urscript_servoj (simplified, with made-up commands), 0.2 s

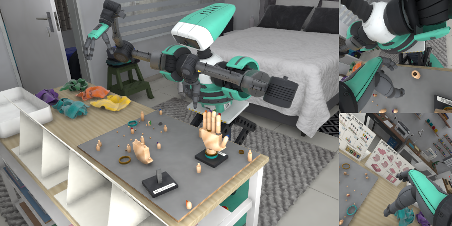R joints 119 63 -49 104 -96 112 -144, 461 -302 1192, 0 -1 -100, 100 0 0, 96, tips 15 -12 123, 21 106 124, 4 106 125, -13 107 122, -28 104 102. L joints 120 61 -82 129 145 -87 -66, 280 112 1008, 0 -1 -100, 76 65 0, 66, tips 15 -6 124, 24 -87 126, 6 -87 125, -10 -40 66, -22 -39 59. Torso joints 160. Base. Camera 1127 875 1512, -60 -67 -44, -72 69 -6
right: servoj([2.0692, 1.0987, -0.8631, 1.8087, -1.6673, 1.9632, -2.5166])
right: rq_move(0)
right: set_thumb([0.015, -0.012, 0.123])
right: set_index([0.021, 0.106, 0.124])
right: set_middle([0.004, 0.106, 0.125])
right: set_ring([-0.013, 0.107, 0.122])
right: set_little([-0.028, 0.104, 0.102])
left: servoj([2.0955, 1.0601, -1.4351, 2.2484, 2.5257, -1.5159, -1.1582])
left: rq_move(80)
left: set_thumb([0.015, -0.006, 0.124])
left: set_index([0.024, -0.087, 0.126])
left: set_middle([0.006, -0.087, 0.125])
left: set_ring([-0.010, -0.040, 0.066])
left: set_little([-0.022, -0.039, 0.059])
set_torso([0.160])
set_base([0.000, 0.000, 0.0000])

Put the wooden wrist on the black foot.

left: servoj([2.0499, 1.0272, -1.4282, 2.2811, 2.5199, -1.5541, -1.2617])
left: rq_move(79)
left: set_index([0.024, -0.088, 0.126])
left: set_middle([0.006, -0.088, 0.125])
left: set_ring([-0.010, -0.040, 0.067])
left: set_little([-0.021, -0.039, 0.059])
